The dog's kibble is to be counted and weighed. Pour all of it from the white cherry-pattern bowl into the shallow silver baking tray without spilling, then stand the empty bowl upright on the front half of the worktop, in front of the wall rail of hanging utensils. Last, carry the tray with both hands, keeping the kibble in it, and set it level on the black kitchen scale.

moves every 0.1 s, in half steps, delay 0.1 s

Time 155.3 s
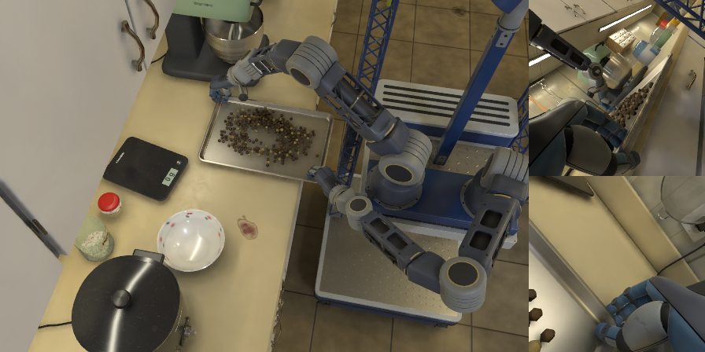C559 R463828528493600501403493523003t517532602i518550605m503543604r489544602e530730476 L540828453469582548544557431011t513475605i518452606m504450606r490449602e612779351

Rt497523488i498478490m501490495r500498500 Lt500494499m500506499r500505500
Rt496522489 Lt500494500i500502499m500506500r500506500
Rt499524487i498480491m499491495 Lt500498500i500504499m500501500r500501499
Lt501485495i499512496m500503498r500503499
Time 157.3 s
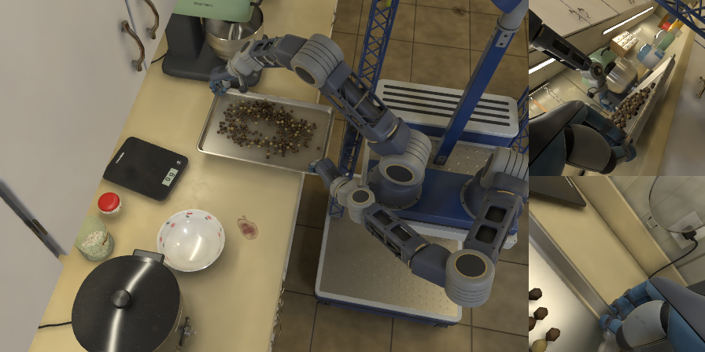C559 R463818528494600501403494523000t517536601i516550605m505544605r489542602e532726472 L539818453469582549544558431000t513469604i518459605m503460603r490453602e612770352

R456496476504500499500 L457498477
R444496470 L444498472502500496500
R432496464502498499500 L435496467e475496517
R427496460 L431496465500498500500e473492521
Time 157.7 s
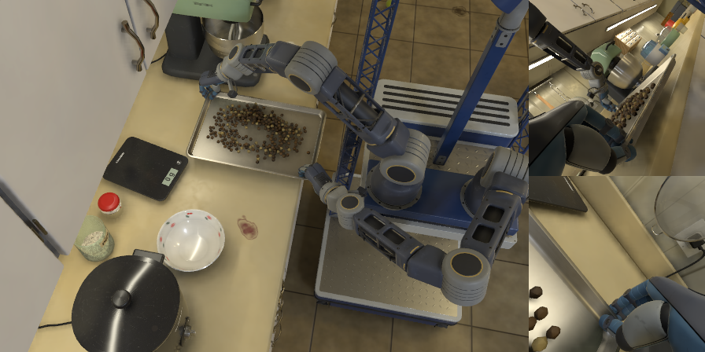C559 R452818522495600503403495523000t517536601i516551605m505544605r489542602e526730467 L529818447470582550545558432000t513469604i518459605m503459603r490453602e609771354

R426494459 L429496463500498500500
R427496460 L429496463
R426494459 L428494465
R426494459 L428496465500498500500
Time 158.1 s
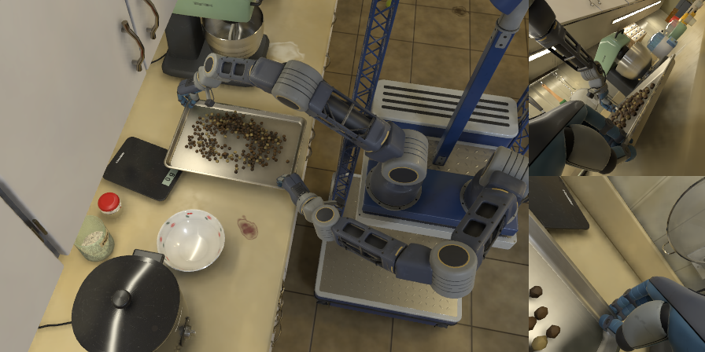C559 R436818514496600503403496522000t517536601i516550605m505544605r489542602e518739460 L512818439470581550546558433000t513469604i518459605m503459603r490453602e602771359

R426494459500498503500 L429496463
R427496460 L429498463
R425496461t499520489 L428496465499498498500
R425494461 L429496466
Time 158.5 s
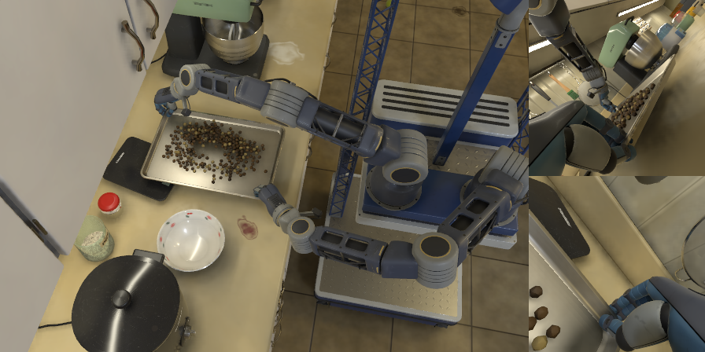C559 R421818506496600503402495521000t517536601i516551605m505544605r489542602e512749457 L498818432470581550546558433000t513469604i518459605m503459603r490453602e596774365

R432494464502498503500 L436496469
R440498468 L445498471500498500500t503465480i497519490m501505498
R460508478 L463508481498498501500
R479516489498500504500 L480518490
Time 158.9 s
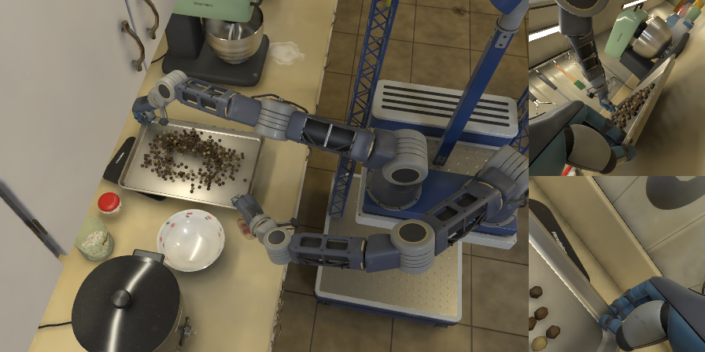C559 R405819497496600503402495520000t517536601i516551605m505544605r489542602e507770461 L482819424469581549547558433000t513469604i518459605m504459604r490453602e585780377

R491516494 L492518499
R497516500 L498516501498500501500
R500508500 L502510503
L501500504
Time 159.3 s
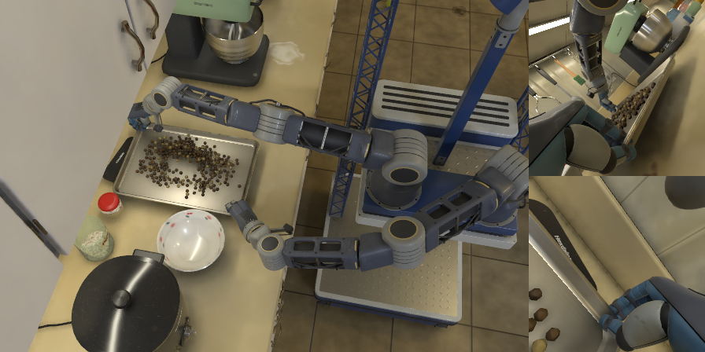C559 R403823496495600502402495521000t517536601i516551605m505544605r489542602e507774463 L480823423469581549546558433000t513469604i518459605m505459604r490453602e584783379

hold
R501496502
hold
hold
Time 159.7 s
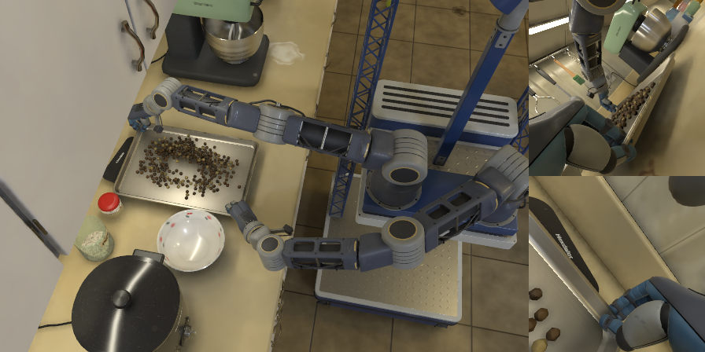C559 R403823496495600502402494521000t517536601i516551605m505544605r489542602e507774463 L480824423468581549546558433000t513469604i518459605m505459604r490453602e584783379

hold
R501498502t499511495i500487495m499494496
R501496502t500501500i500499500m500499500
Rt500498500i500502500m500502500r500502500
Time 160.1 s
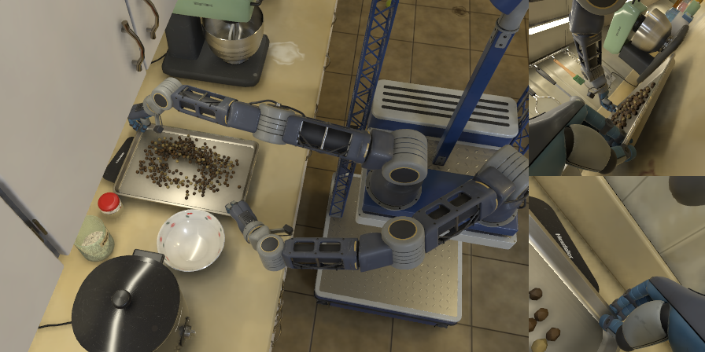C559 R403823496495600502402494521000t517536601i516551606m504544605r489542602e507774463 L480823423468581549546558433000t513469604i518459605m505459604r490453602e584783379

Rt500496500i500504500m501504500r500505500
Rt499489501i500508499m501513499r500515501
R501492502t497485502i501510499m500514499r500518501
R504478502t497488503i501507500m500513499r500514500
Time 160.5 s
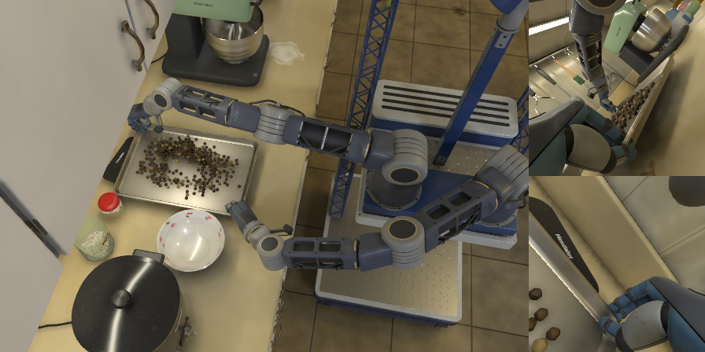C559 R402823496494600503402494520013t516529602i516557605m505552605r489551603e507774463 L480823423468581549546558433000t513469604i518459605m505459604r490453602e584783379

R507464502i501502500m499507500r500507499
R512448499t498497501i501498500m499501500
R519442495
R533456487498498501500t499499500
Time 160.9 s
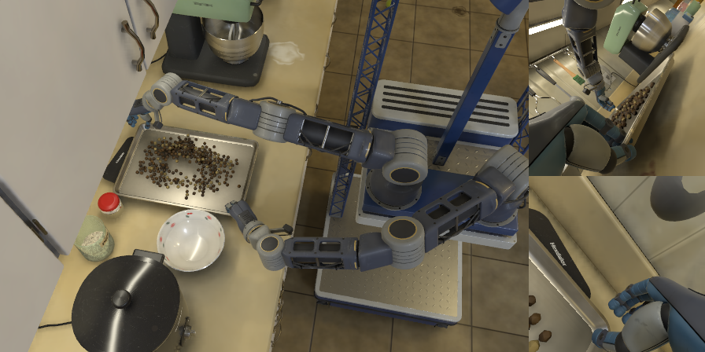C559 R404815496494600503402493521029t514520604i517561605m504561605r489561602e507764459 L480823423468581549546558433000t513469604i518459605m505459604r490453602e584783379

R545476480500496503500e517410439
R555486476501494502500
R567490472501494502500
R583496464500494503500
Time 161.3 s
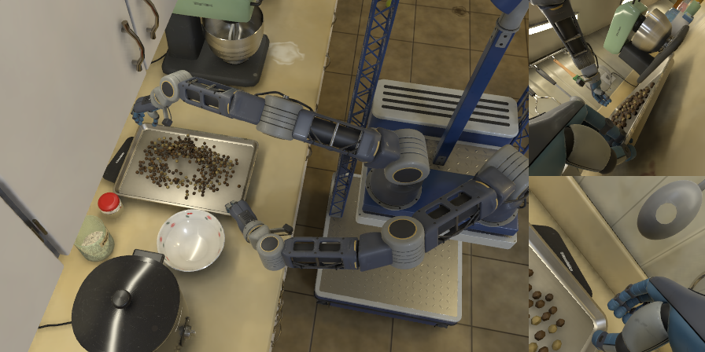C559 R414810491492600503402492517029t513519604i518560605m504560605r489561602e513744447 L480823423468581549546558433000t513469604i518459605m505459604r490453602e583783379

R594498456500492503500 Lt502465480
R600498454498490501500
R600500454498490501500e569416505
R602500452500492503500
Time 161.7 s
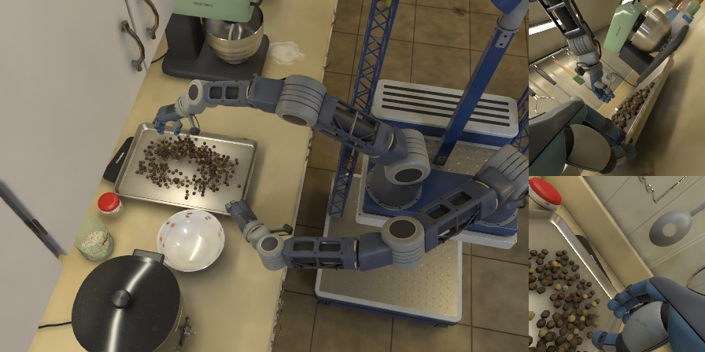C559 R433809480489599501401489511029t513519604i518560605m504560605r489561602e528723446 L480823423468581549546558433000t513469604i518459605m505459604r490453602e583783379

R602500452501492502500
R602500455500490500500
R600500454498488501500
R600500454500490503500
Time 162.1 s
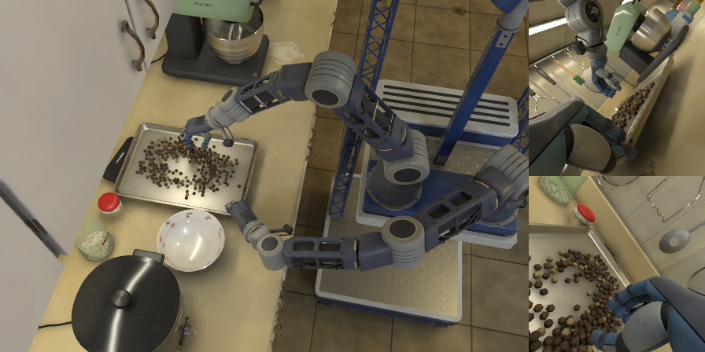C559 R455810469487599501401487505029t513519604i518560605m504560605r489561602e542710445 L480823423468581549546558433000t513469604i518459605m505459604r490453602e583783379

R600500454500492503500
R600500454500492503500
R599500455500490503500
R596500454500490503500
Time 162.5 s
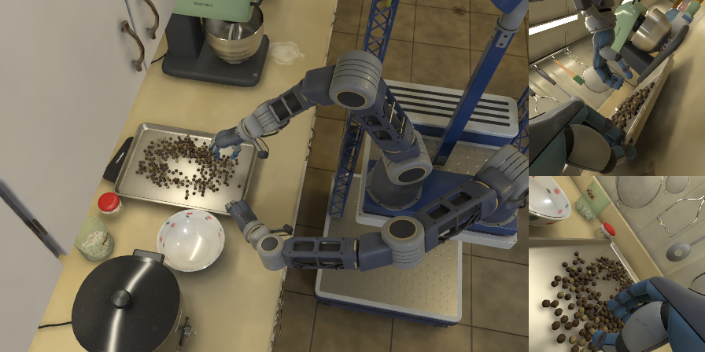C559 R476810458484599500401484498029t513519604i518560605m504560605r489561602e554703437 L480823423468581549546558433000t513469604i518459605m505459604r490453602e583783379

R579514462500492503500
R549536475e489506488
R520548490500498500500e454522482
R500548500e438534472 Li497518491
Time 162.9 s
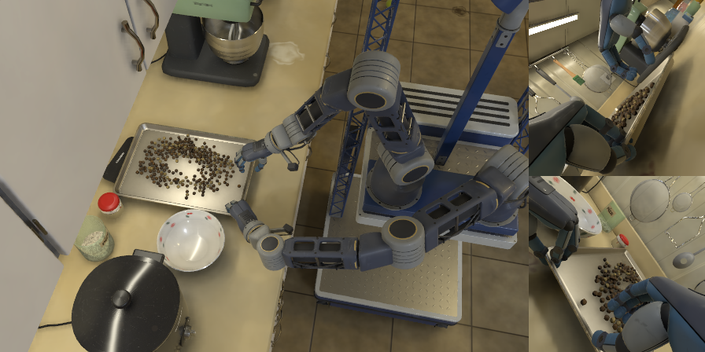C559 R490815450483598499402483493029t513519604i518560605m504560605r489561602e554703434 L480823423468581549546558433000t513469604i518459605m505459604r490453602e583783379

R488540504e444536472
R484528505e458528484
R488514504e475516494
Re490506497
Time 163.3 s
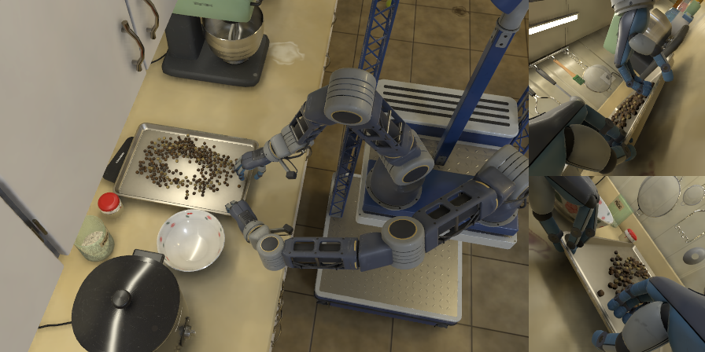C559 R488823451483599499402483493029t513519604i518560605m504560605r489561602e544709430 L480823423468581549546558433000t513469604i518459605m505459604r490453602e584783379

hold
hold
Rt500504500i500495500m500496500r500495500
hold
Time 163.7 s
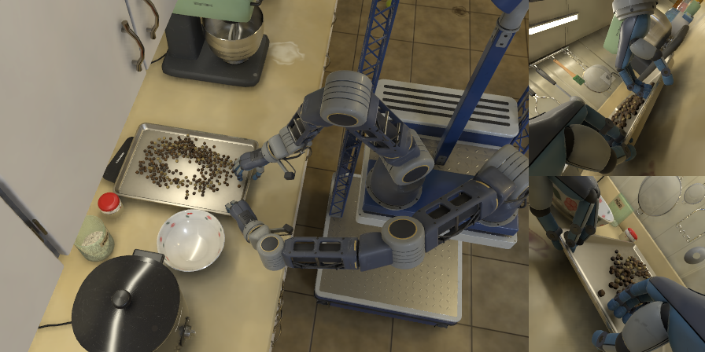C559 R487823451483598499402483493029t513519604i518560605m504560605r489561602e544709430 L480823423468581549546558433000t513469604i518459605m505459604r490453602e583783379

Rm500495500r500494500
Rt500503500i500495500m500495500r500494500
Rt499503500i500495500m500496500r500494500
Ri500495500m500495500r500494500
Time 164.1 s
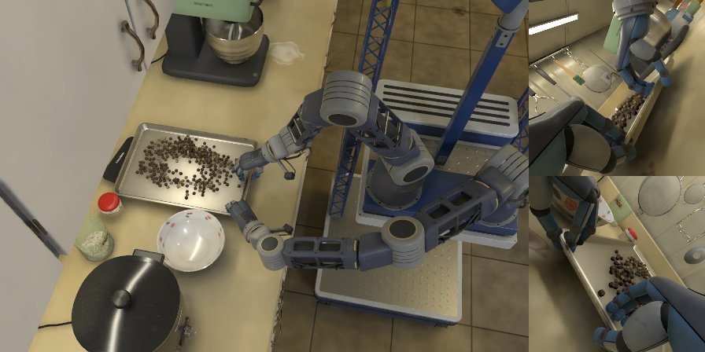C559 R487823451483598499402483493020t513523604i518555605m504555605r489555602e544709430 L480823423468581549546558433000t513469604i518459605m505459604r490453602e583783379

Rt500503500i500495500m500495500r500494500
Rt500503500i500495500m500495500r500494500
R501500502t500504500i500495500m500495500r500494500
Rt500499500i500494500m500495500r500495500
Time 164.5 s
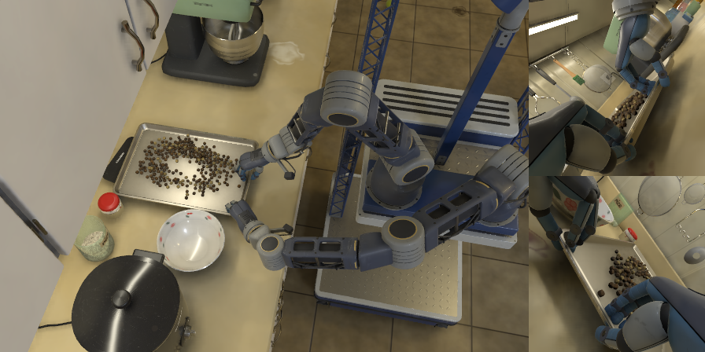C559 R487823451483598499402483493011t513525604i518549606m504549605r489547603e544709430 L480823423468581549546558433000t513469604i518459605m505459604r490453602e583783379

Ri500494500m500495500
Ri500494499m500495500
Rt501515496i499492496m500498498r500497500
Rt503529489i498486493m500496497
